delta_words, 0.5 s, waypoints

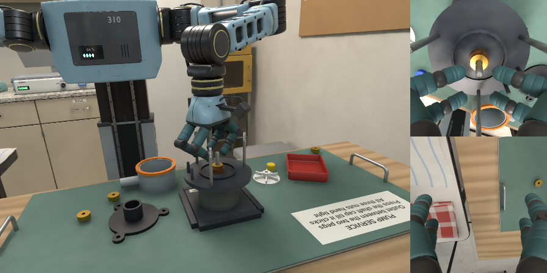R -459 79 423, 0 100 0, 99 0 17, 112, tips 19 -66 131, 19 66 131, -19 66 131, -19 -66 131. L 1 219 489, 0 100 0, -69 0 -73, 26, tips 18 21 109, 19 -21 109, -19 -21 109, -19 21 109. Base. Camera 322, -1 33 94, 100 4 0

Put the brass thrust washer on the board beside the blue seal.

R right 0 L down 15 tipaway 0 open 1i500500500m500500500r500500500 B500500500
